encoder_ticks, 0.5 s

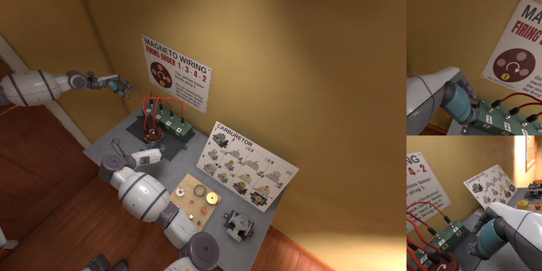R joints 87 9 -83 112 3 -107 152, 672 212 158, 60 50 -62, 62 -78 -3, 15, tips 22 34 153, 23 83 155, 8 54 93. L joints 104 84 -90 90 106 -24 47, 774 581 191, 38 -67 -64, -83 -55 8, 15, tips 21 -33 153, 23 -82 155, 9 -54 93. Torso joints 452. Base. Camera 454 -230 953, 45 34 -83, 68 -73 8
3038,2150,1101,3323,2078,825,3778,15,22,34,153,23,83,155,8,54,93,3234,3005,1022,3070,3253,1779,2583,15,21,-33,153,23,-82,155,9,-54,93,452,0,0,2048

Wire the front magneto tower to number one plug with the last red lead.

done
